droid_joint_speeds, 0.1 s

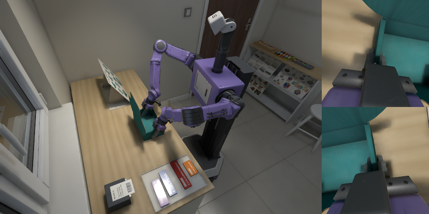R joints 118 23 28 116 -120 -41 116, 507 -157 764, 48 3 -88, 13 -99 3, 19. L joints 106 16 47 112 -103 -69 136, 478 71 766, 48 8 -87, 13 -99 -2, 13. Torso joints 692. Base. Camera 652 797 1746, -21 -70 -69, -96 28 2

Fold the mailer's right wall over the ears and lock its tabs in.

[-0.05, -0.01, -0.01, -0.06, -0.03, 0.03, -0.01, 0.80, 0.00, 0.00, 0.00, -0.01, 0.00, 0.01, -0.02, 1.00, -0.001, 0.000, 0.000, 0.00]
